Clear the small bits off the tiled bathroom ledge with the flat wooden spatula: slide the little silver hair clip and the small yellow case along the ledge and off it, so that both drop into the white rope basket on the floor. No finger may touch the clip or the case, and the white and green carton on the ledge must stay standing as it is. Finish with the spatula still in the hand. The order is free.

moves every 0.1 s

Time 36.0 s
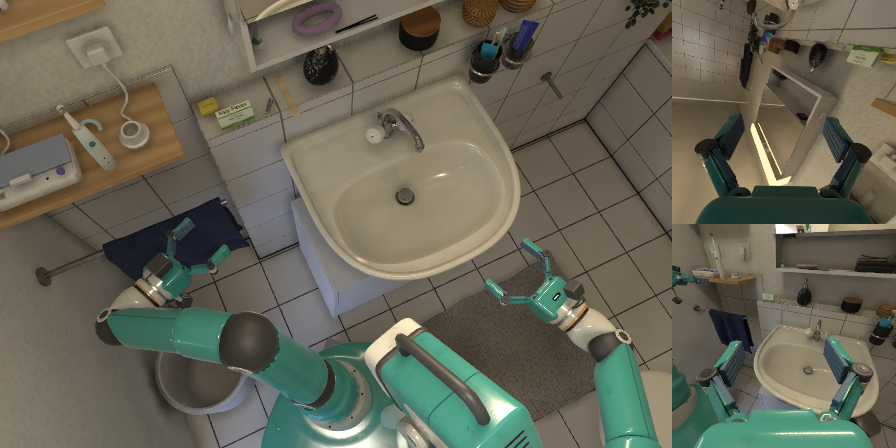C569 R580745324429507570570494571096e601712220 L439745338564507577425526560096e466710282

R500499500 L500499500500500500464
L499503499499500501500
L499511498497500503500
L498523496494501506500
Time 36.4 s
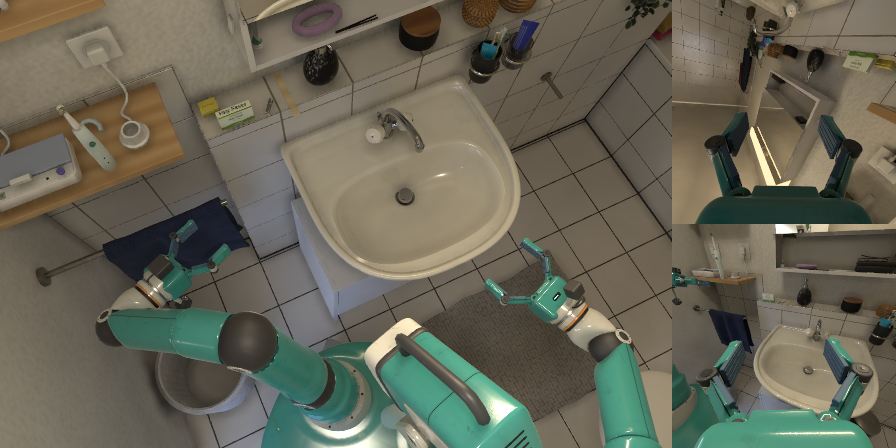C569 R580745324429507570570494571096e601712220 L439747338564510577424526560087e465710282

L496535493490502508500
L494544492487501510500
L494549491486501512500
L495550490486502513500
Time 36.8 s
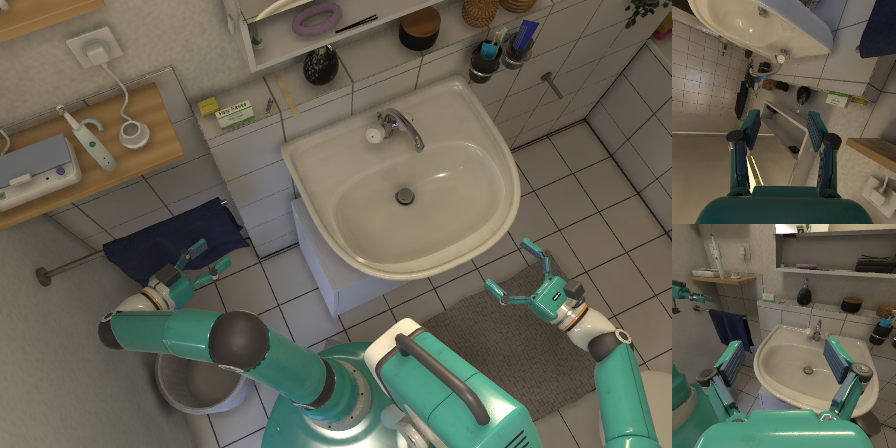C569 R580745324429507570570494571096e601712220 L436768334562535571421524557060e462711282

L495551490486502513500
L494551490486502512500
L493550489485502512500
L493550489485502513500
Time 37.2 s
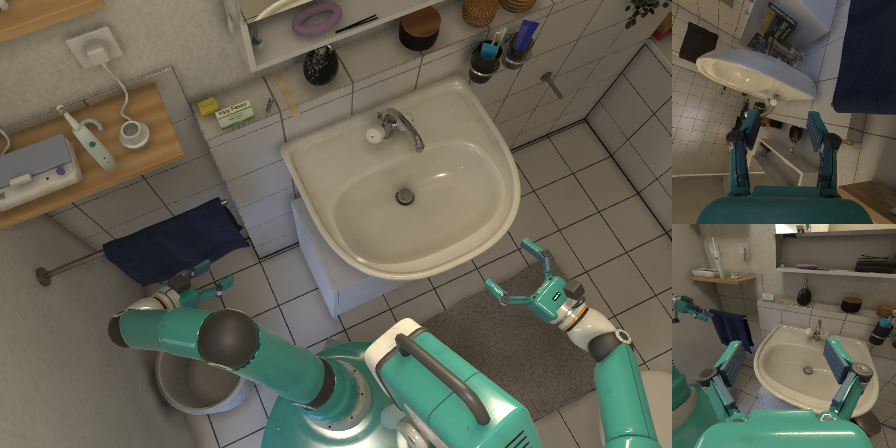C569 R580745324429507570570494571096e601712220 L433791330555559559419521555060e458713283

L494550489486502513500
L494550488486501513500
L493550488486501513500
L493550488486502513500
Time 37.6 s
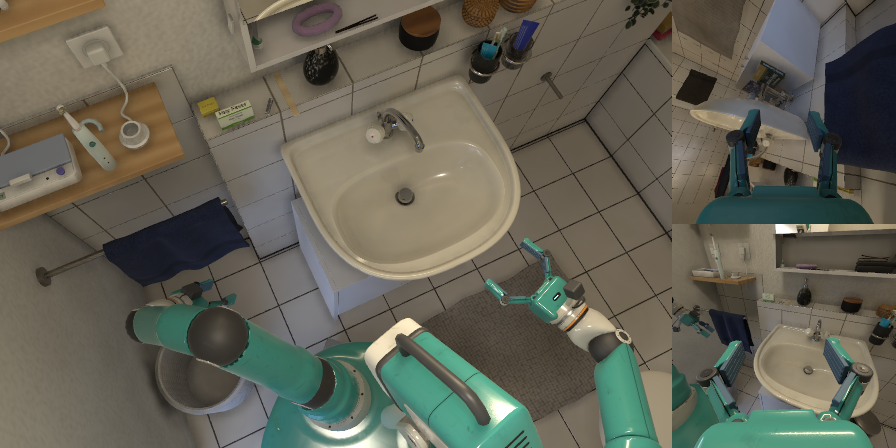C569 R580745324429507570570494571096e601712220 L431814325543579543417516553060e453715285

L494551488486502513500
L494551487486501514500
L493550486486501514500
L493550485486502514500
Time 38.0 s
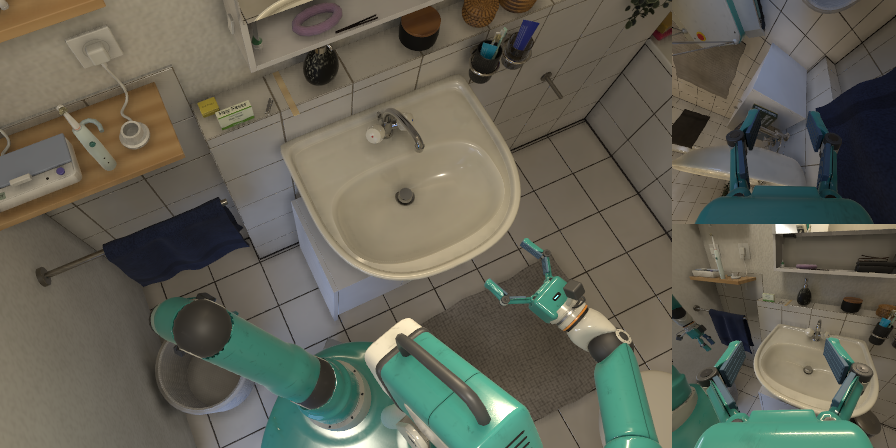C569 R580745324429507570570494571096e601712220 L428837319528593525416511553060e445719289

L493551484486502513500
L493550483487501513500
L493549481488501514500
L494549481490501513500
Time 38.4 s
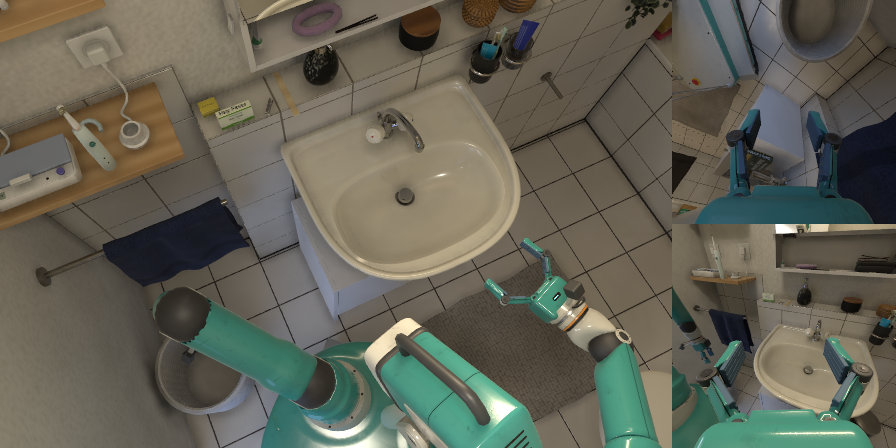C569 R580745324429507570570494571096e601712220 L425859311509599506416504553060e434729296

L495549483494501512500
L495549481496501512500
L496548479499501511500
L497548479501501510500
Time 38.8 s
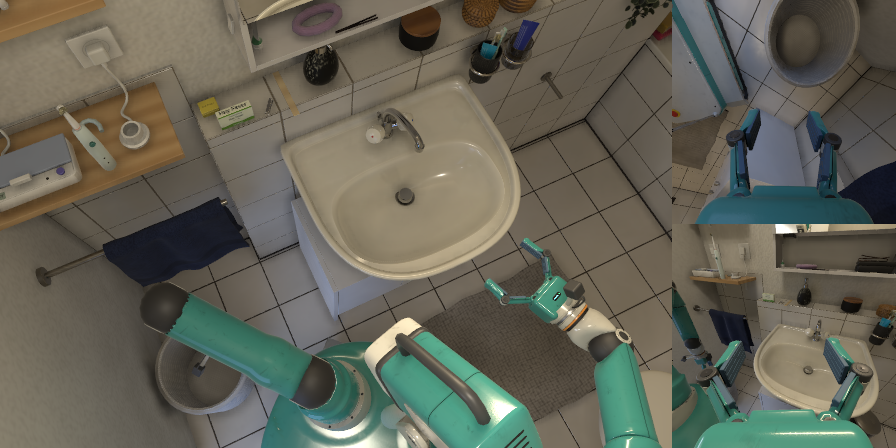C569 R580745324429507570570494571096e601712220 L423881304494600503417493555060e420748303

L498547480504501509500
L498547480505501509500
L498547479506500509500
L498547477506501509500
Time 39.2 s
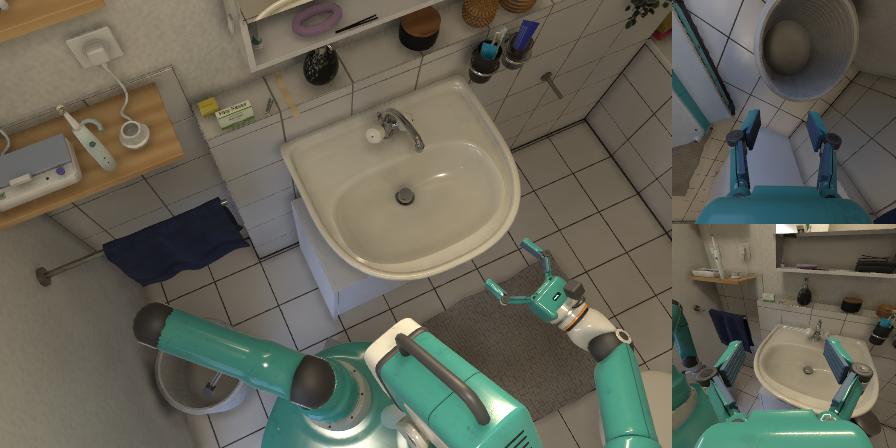C569 R580745324429507570570494571096e601712220 L422902295481598511419478555060e408775300

L498546476506501509500
L498546476506501509500
L499546476506501509500
L500545475507501508500
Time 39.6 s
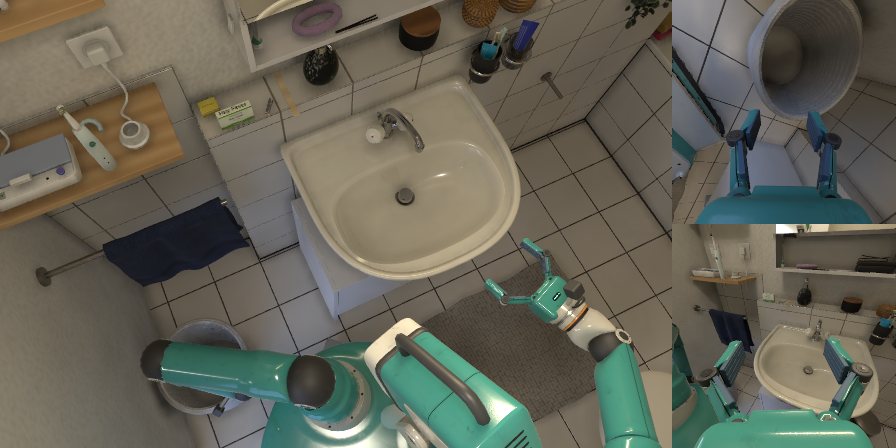C569 R580745324429507570570494571096e601712220 L422923285469593520424463554060e404804285

L500545475507501508500
L500544476507500509500
L500541477506500508500
L501533481505501507500
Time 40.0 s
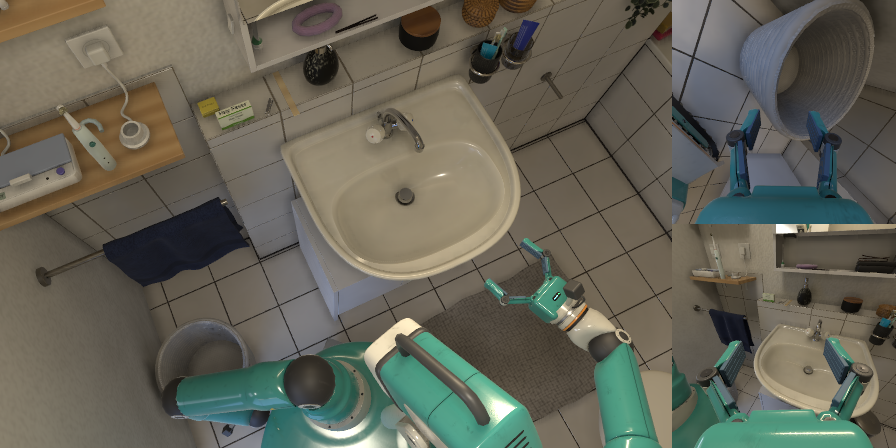C569 R580745324429507570570494571096e601712220 L422940276459587528429450550060e410827267

L501522487503501505500
L500511493
L499503497
L500500499500500500500
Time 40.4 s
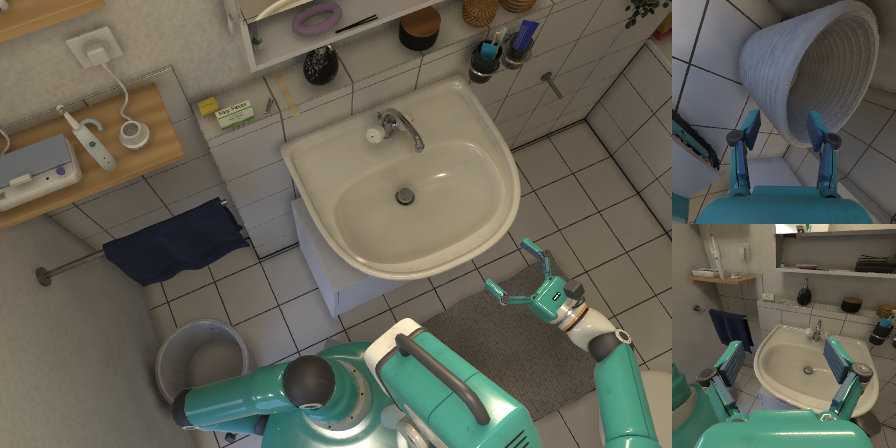C569 R580745324429507570570494571096e601712220 L422947272456584531432446549060e414834261

L500499500
hold
hold
hold
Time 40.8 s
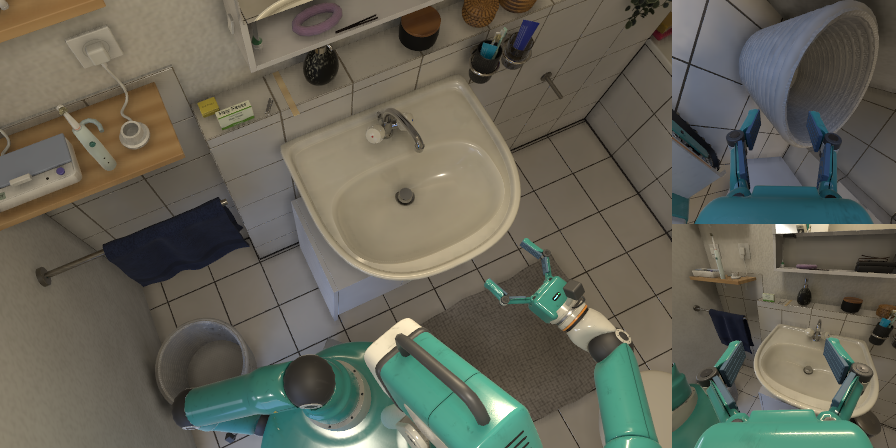C569 R580745324429507570570494571096e601712220 L422947272456584531432446549060e415834261

L500498500
hold
hold
L499499501500500500494
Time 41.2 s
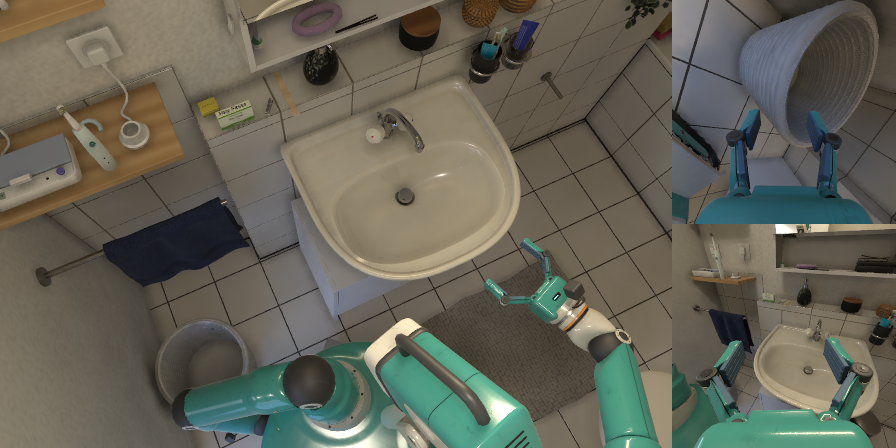C569 R580745324429507570570494571096e601712220 L422947272456584531432446549060e414834261

L498503502
L497508504
L495515506
L492519508
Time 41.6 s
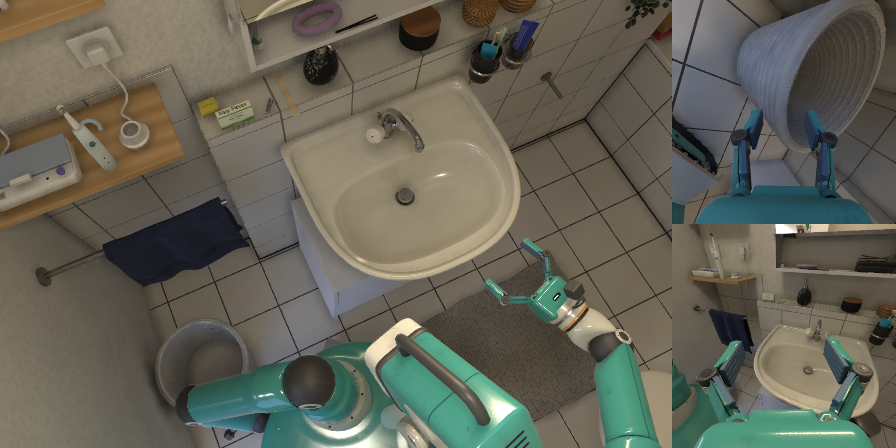C569 R580745324429507570570494571096e601712220 L420952274456584532432446549054e416837263

L491522508
L492521508
L494516507
L496510505
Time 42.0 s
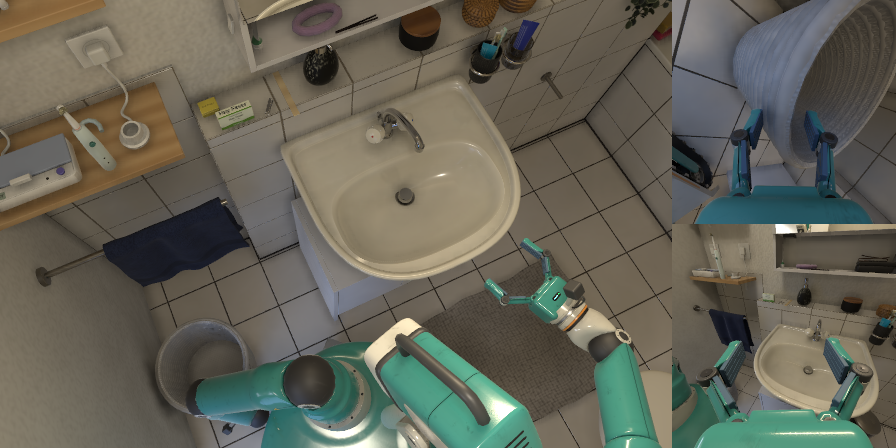C569 R580745324429507570570494571096e601712220 L416960277456584532432446549054e420843267

L497504502
hold
hold
L501499500500500500461
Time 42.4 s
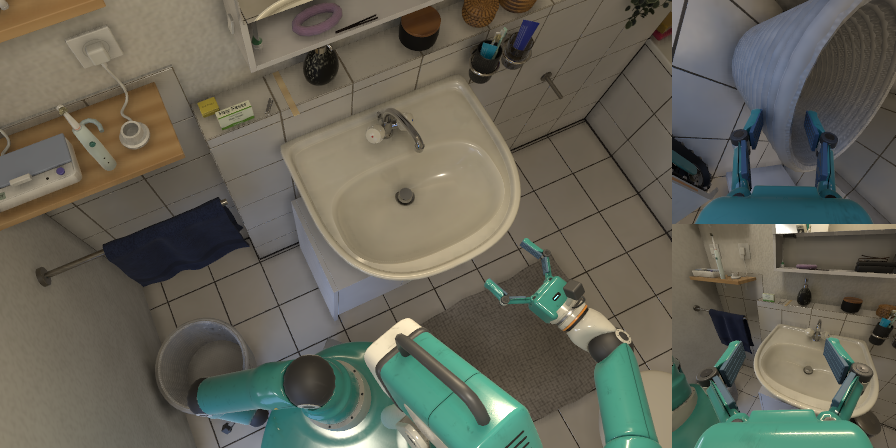C569 R580745324429507570570494571096e601712220 L416961278456584531432446549054e420844268

hold
hold
hold
hold
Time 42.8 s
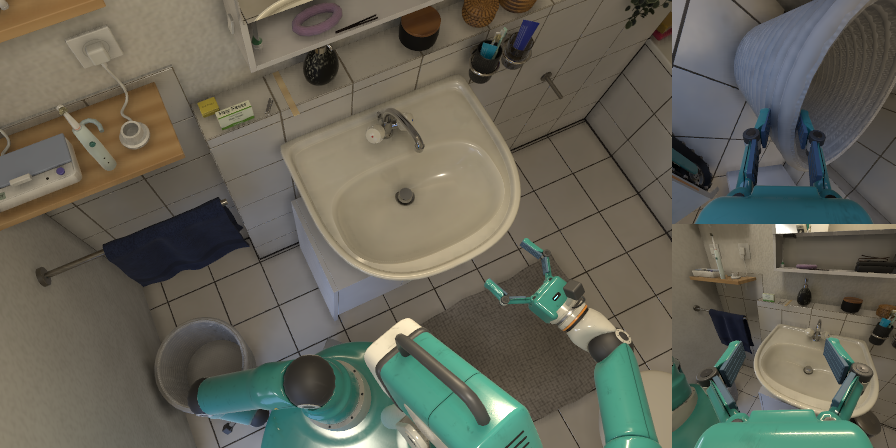C569 R580745324429507570570494571096e601712220 L417961277456584531432446549034e421844268

hold
hold
L498498501
hold
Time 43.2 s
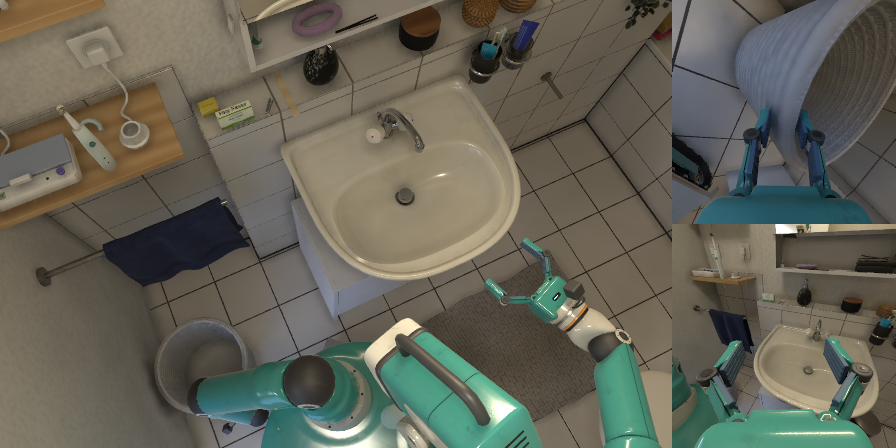C569 R580745324429507570570494571096e601712220 L416961277456585531431447549033e420844268

hold
L499496503
L499492507
L500489516
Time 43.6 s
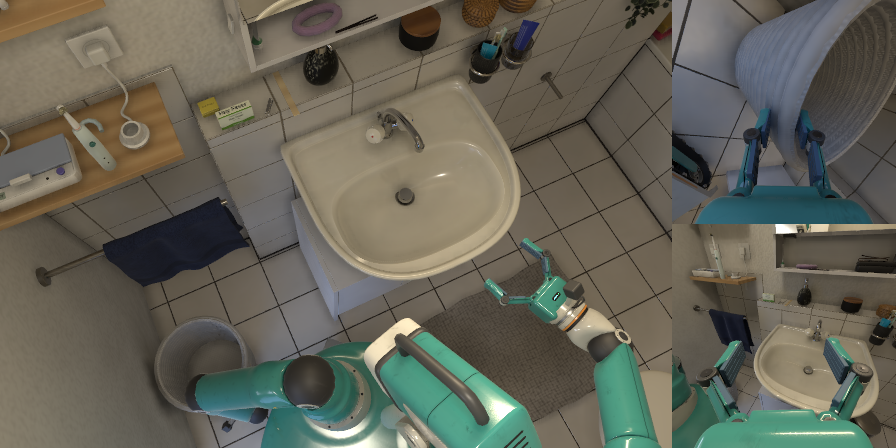C569 R580745324429507570570494571096e601712220 L417960279457585529430448550033e419843270

L500486525
L501487537
L501487544
L503490550
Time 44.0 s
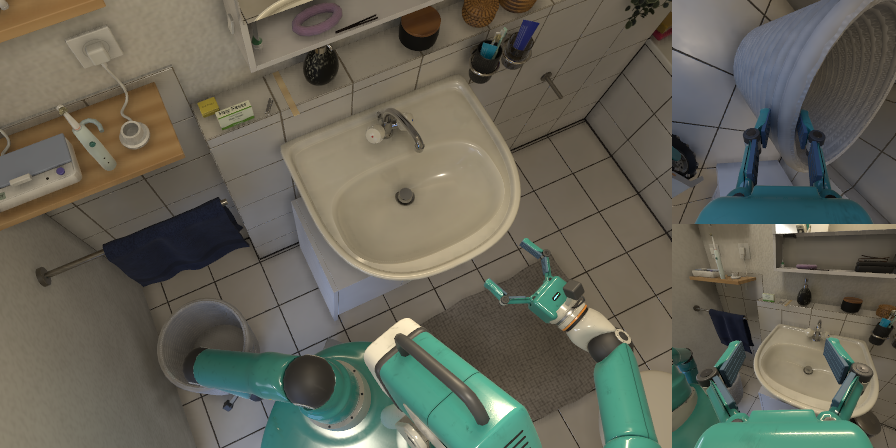C569 R580745324429507570570494571096e601712220 L418955296458586529430449550033e418839285

L502493552
L503496552504501504500
L502496552505501504500
L502497552
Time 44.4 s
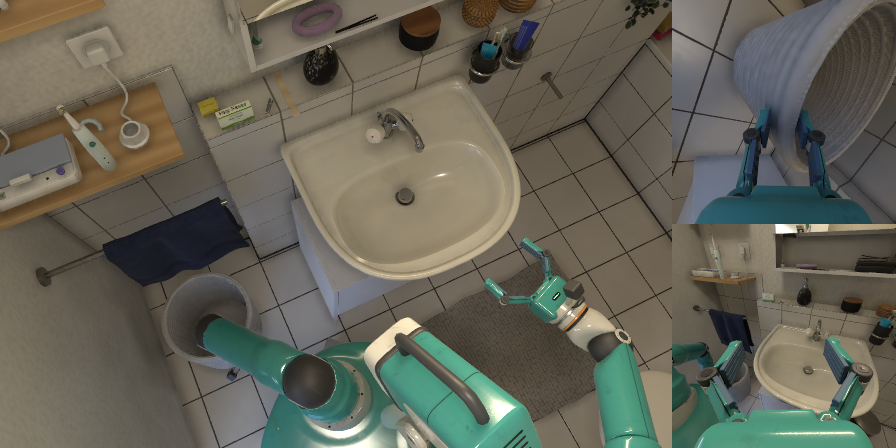C569 R580745324429507570570494571096e601712220 L419955319457585530431447549033e423837306

L503497552
L503497552
L503496551
L502496547
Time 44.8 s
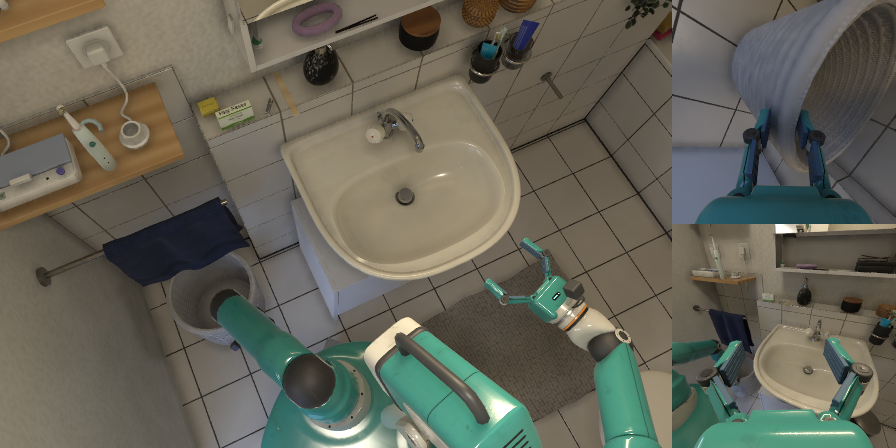C569 R580745324429507570570494571096e601712220 L420955341457585530431447550034e432835321

L502496541
L501496530
L501497518
L501497508
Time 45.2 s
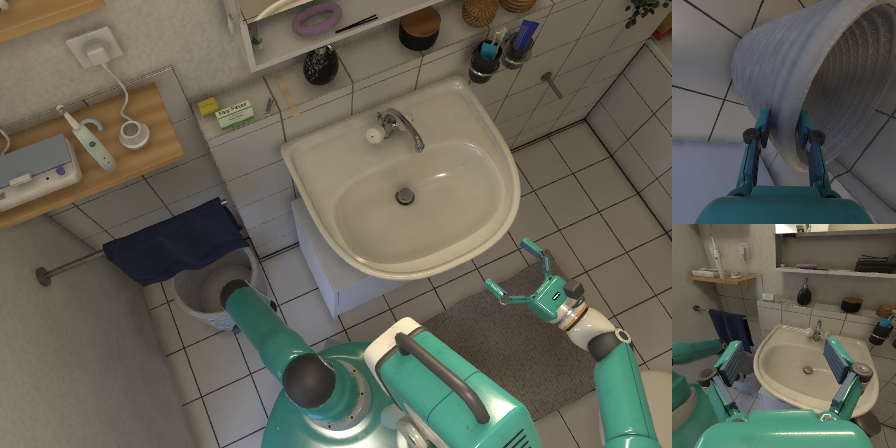C569 R580745324429507570570494571096e601712220 L421955352457585531431447549034e438834327

hold
hold
L499497500503500503500
hold
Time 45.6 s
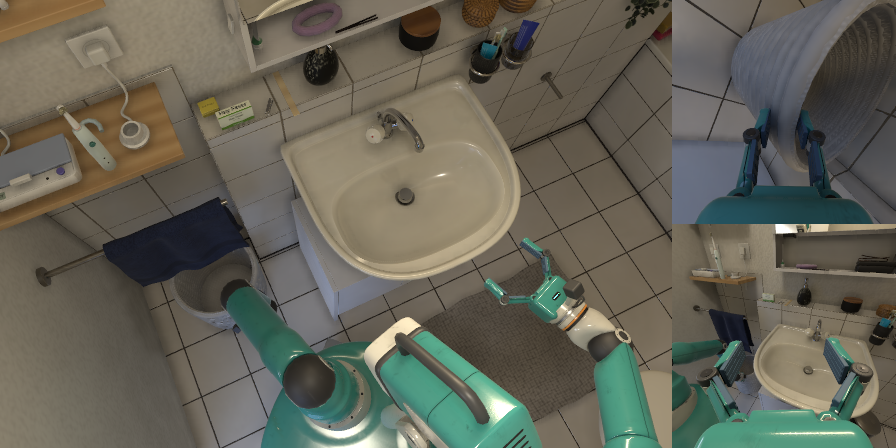C569 R580745324429507570570494571096e601712220 L421955353457584532431446549034e438834327

L500497500502500504500
hold
hold
L499497505
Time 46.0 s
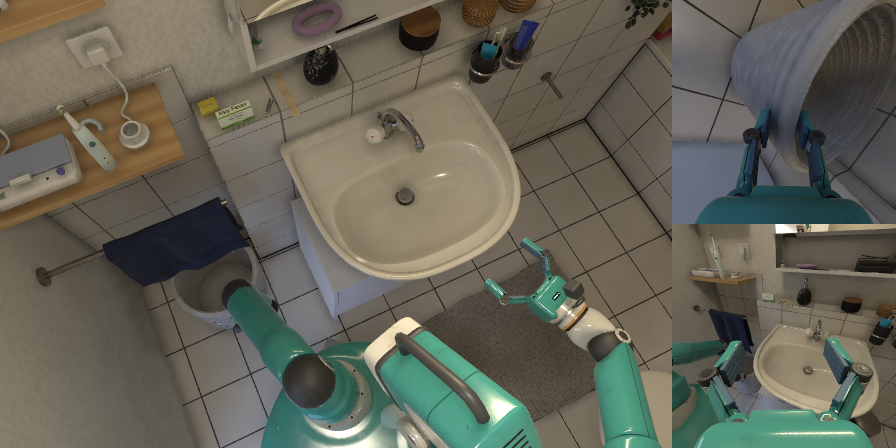C569 R580745324429507570570494571096e601712220 L421955353456584531432446549034e439835328

L499499510
L500502519503500503500
L500504524
L500505524
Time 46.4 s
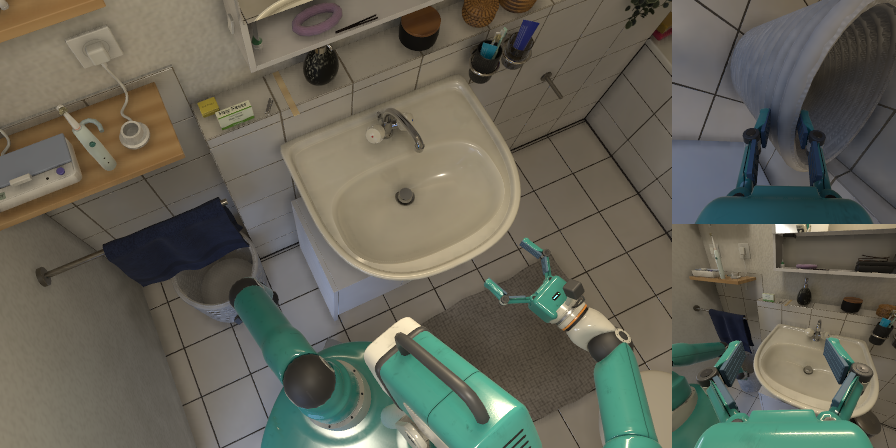C569 R580745324429507570570494571096e601712220 L421957361456584531432446549034e443837329

L500507518
L500506511
L500504507
L499501506
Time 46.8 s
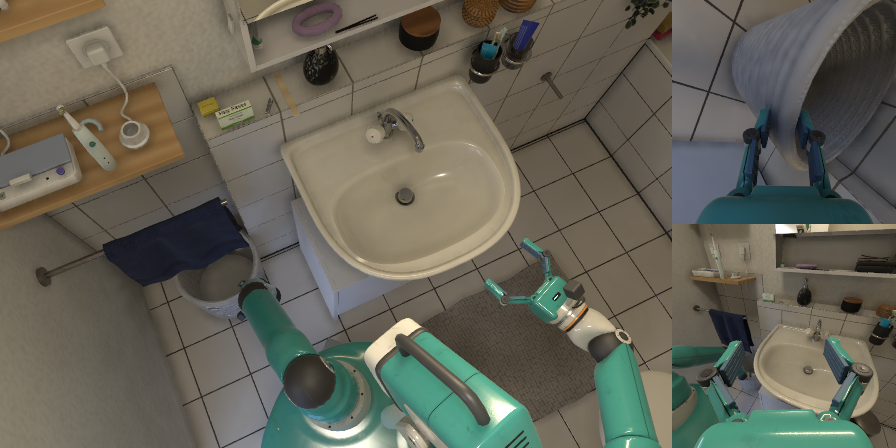C569 R580745324429507570570494571096e601712220 L422961364455583532432444547034e448842328

hold
hold
hold
L500497500502500503500
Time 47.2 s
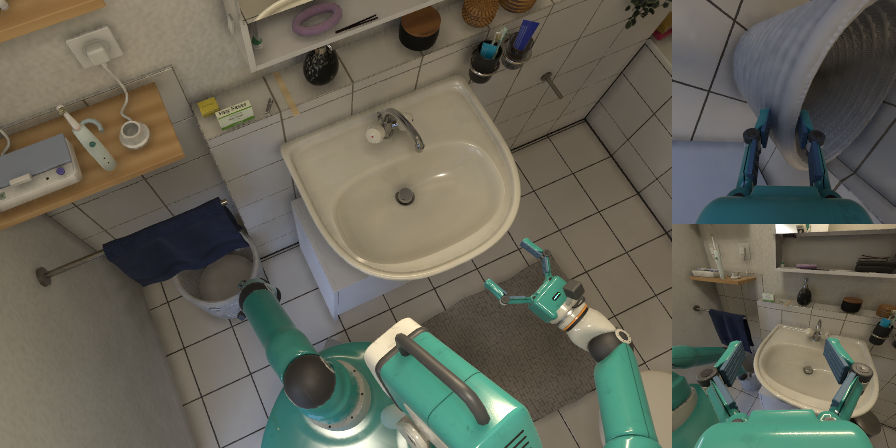C569 R580745324429507570570494571096e601712220 L422961364455583532432444547033e449843328

hold
hold
L500497500
L500499500500501499527
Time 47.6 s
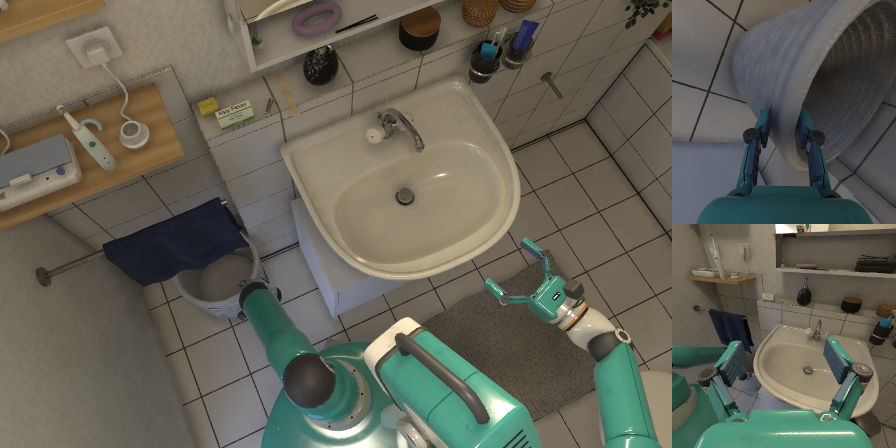C569 R580745324429507570570494571096e601712220 L422961364455583532431445547033e449843328

hold
hold
hold
hold
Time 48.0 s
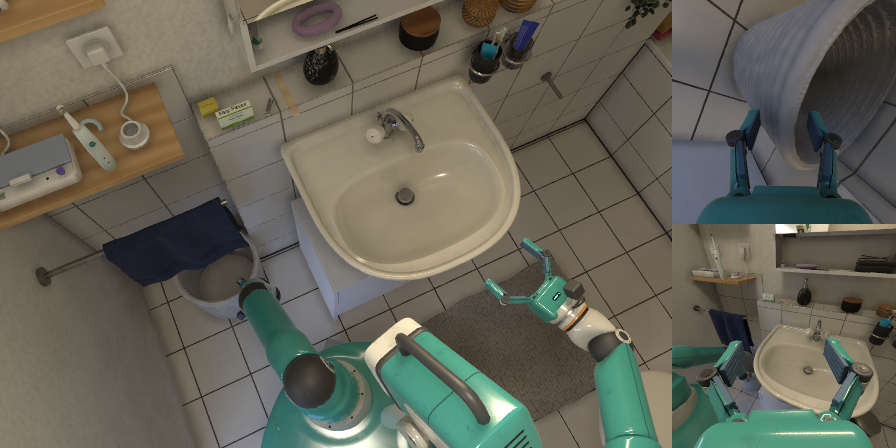C569 R580745324429507570570494571096e601712220 L422961365455583532431445548061e448843328

hold
L500499500
L498498502499500500500
L499495502499501500500
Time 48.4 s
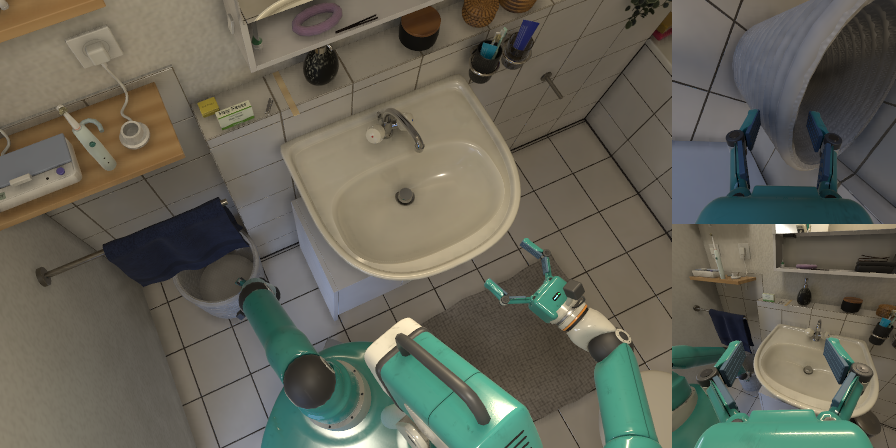C569 R580745324429507570570494571096e601712220 L421961365455584532432445548061e448843328

L503488499
L508480494
L512471489
L516465486499501500500
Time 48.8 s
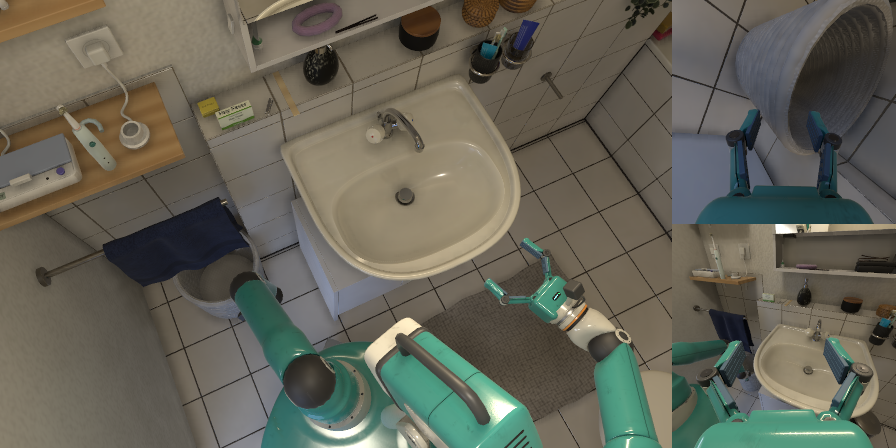C569 R580745324429507570570494571096e601712220 L425951362456584532432445549061e444834332

L518464488499503501500
L519467496499507502474
L518471508498511503500
L517474518497515504500
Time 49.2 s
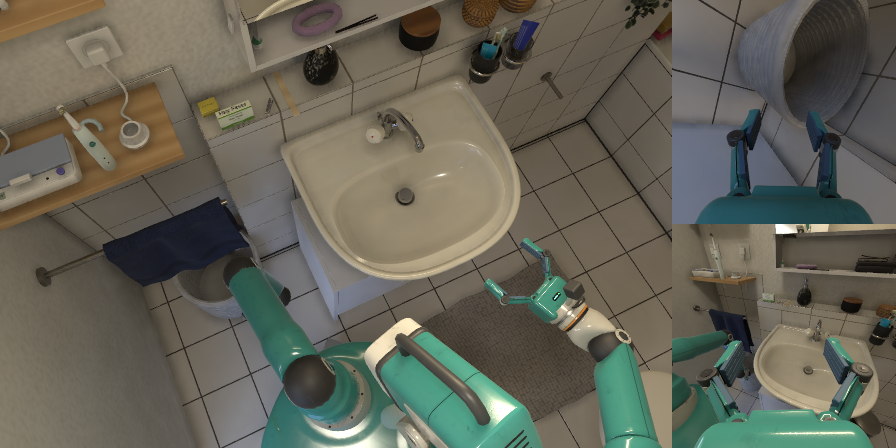C569 R580745324429507570570494571096e601712220 L433938362457583536441444558055e442820339

L517476524496517505500
L517477526496518505500
L517476526497518505500
L516476526497518505500
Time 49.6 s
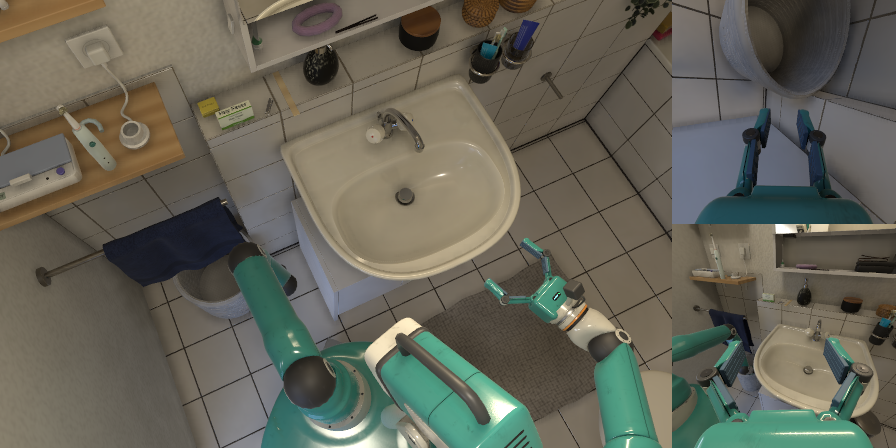C569 R580745324429507570570494571096e601712220 L441928373461582543463444574035e446811344

L514475526497518506500
L513474526497518506500
L512473525497518505500
L510472524497518505500
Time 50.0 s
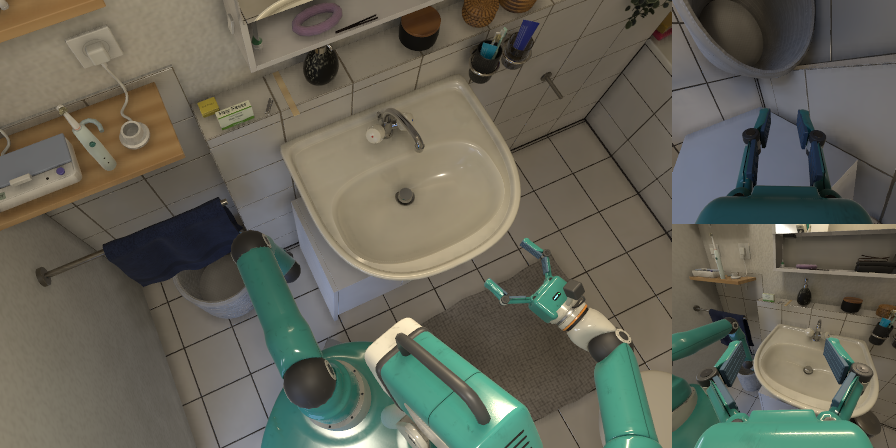C569 R580745324429507570570494571096e601712220 L446917384467581548490446583035e450801348

L507470524497518505500
L505469523497517506500
L502468522497517506500
L501467521497518506500
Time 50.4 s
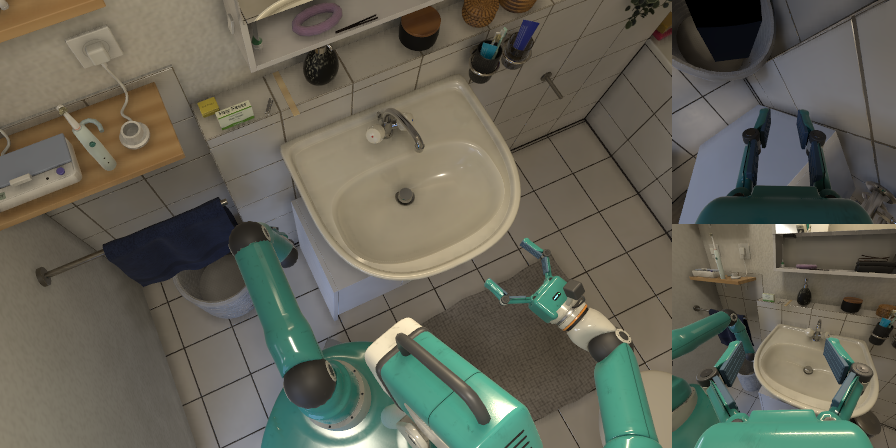C569 R580745324429507570570494571096e601712220 L448903394473581553517450585035e451789349

L499465519497518506500
L497463518497517507500
L496461517498517508500
L496460515498517508500
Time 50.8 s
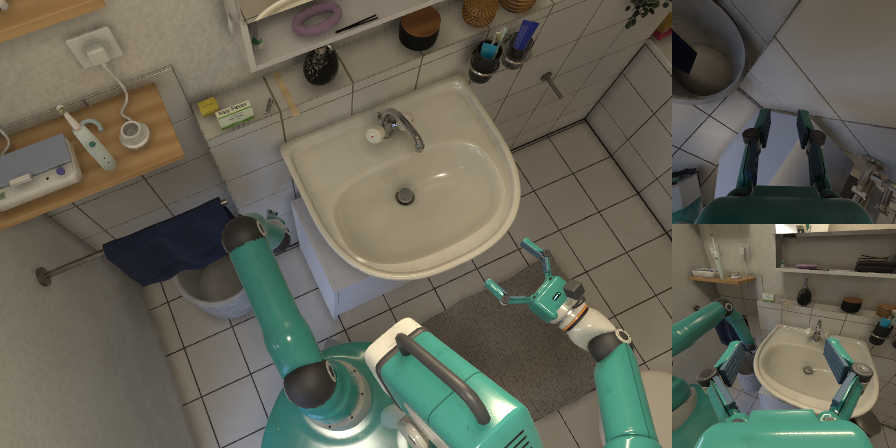C569 R580745324429507570570494571096e601712220 L447887402478580556545457579035e450775347

L496459514498516508500
L497458512499516509500
L499457509499516509500
L500456507500516510500
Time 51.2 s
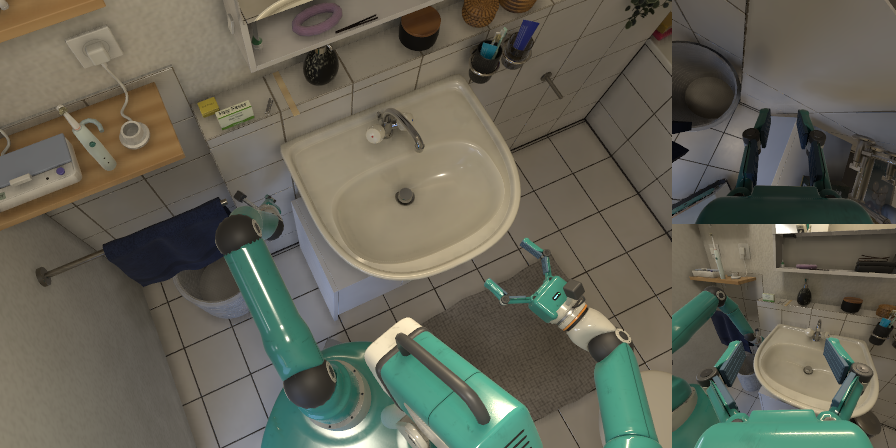C569 R580745324429507570570494571096e601712220 L446872406481579559565465567035e450760342

L501455505501516510500
L502455503501516510500
L502455501502515510500
L504455499503515510500
